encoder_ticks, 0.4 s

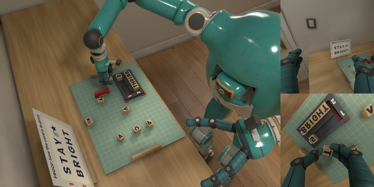R joints 62 99 -43 108 102 -90 -8, 404 -428 79, -13 0 -99, 79 60 -10, 19, tips 0 -19 146, 12 16 146, -12 18 147. L joints 79 76 -14 130 -109 66 -50, 519 135 382, 77 -54 -35, -58 -82 0, 126, tips 0 75 145, 12 -74 147, -12 -74 147. Torso joints 419. Base. Camera 760 251 904, -38 -49 -78, -75 66 -5
2756,3175,1564,3274,3203,1027,1953,19,0,-19,146,12,16,146,-12,18,147,2941,2910,1894,3524,807,2796,1476,126,0,75,145,12,-74,147,-12,-74,147,419,0,0,2048

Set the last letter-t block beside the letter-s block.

2716,3245,1559,3376,3249,1081,2359,5,0,-17,145,12,18,146,-12,14,146,2942,2910,1893,3524,807,2796,1476,126,0,75,145,12,-74,147,-12,-74,147,419,0,0,2048
